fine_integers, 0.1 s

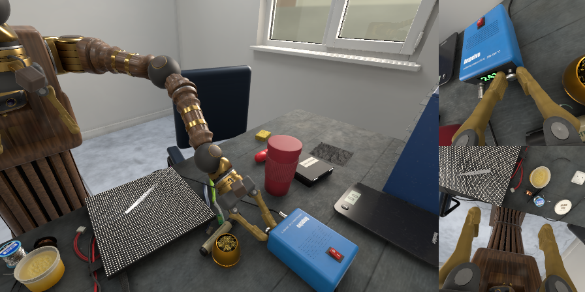R 427 57 254, 0 0 -100, 0 -100 0, 100. L 745 363 32, 81 11 -58, -4 -97 -24, 17. Camera 909 61 445, -63 59 -51, 68 73 1
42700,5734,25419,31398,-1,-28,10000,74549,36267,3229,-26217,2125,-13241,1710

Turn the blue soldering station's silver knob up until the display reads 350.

42674,5761,25417,31401,-1,-8,10000,74424,36183,3216,-24531,3498,-12148,1229
